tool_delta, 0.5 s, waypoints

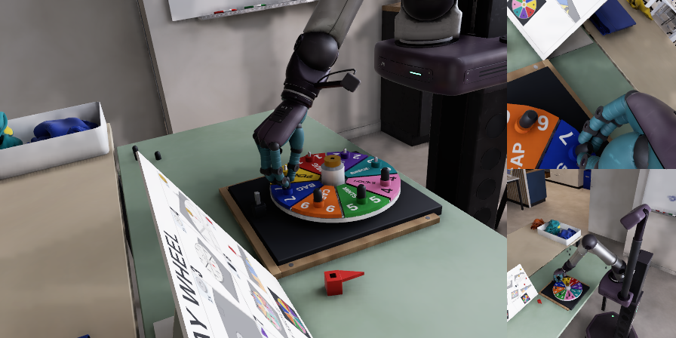R 16 366 679, 0 100 0, -77 0 -64, 7, tips 15 36 124, 24 59 125, 7 57 126, -10 43 56, -22 42 51. Base. Camera 448, -6 45 89, 99 12 0

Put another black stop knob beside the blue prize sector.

R500500502500500502506t500496500i500504500m500504500r500500500l501499501 B501500500
